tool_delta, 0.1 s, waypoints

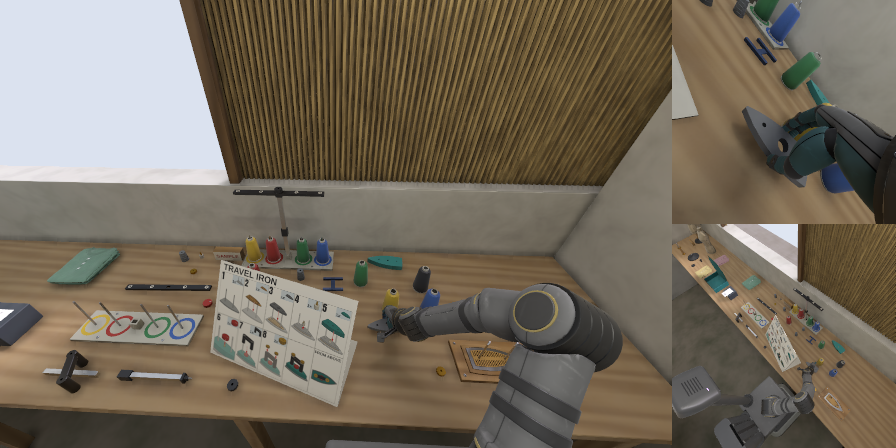R 167 738 450, 1 100 0, -10 0 99, 40, tips 13 27 104, 18 78 106, 3 80 105. Base. Camera 1574, 0 59 80, 100 0 0

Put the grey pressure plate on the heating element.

R500500423501501501486t503530485i499475499m500487499 B500500500
